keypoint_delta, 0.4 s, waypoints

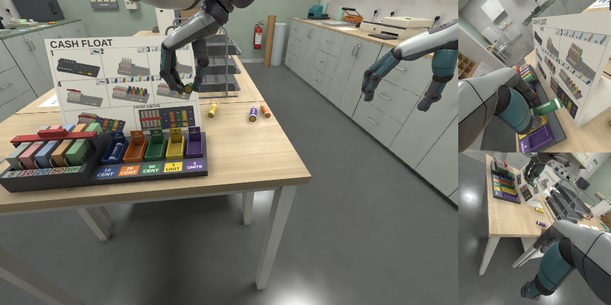R 399 196 455, 0 100 0, -85 0 52, 88, tips 21 3 153, 30 112 154, 6 112 155. L -111 193 535, -3 100 -6, 99 4 11, 19, tips 21 -37 153, 30 -76 155, 6 -77 154. Base. Head -7 39. Camera 370, 0 62 78, 100 0 0

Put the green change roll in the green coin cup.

R500500500504501497497501502t500500500i500500500m500500500 L420561420491493458520495461t504476492i499518494m500507497 B500500500
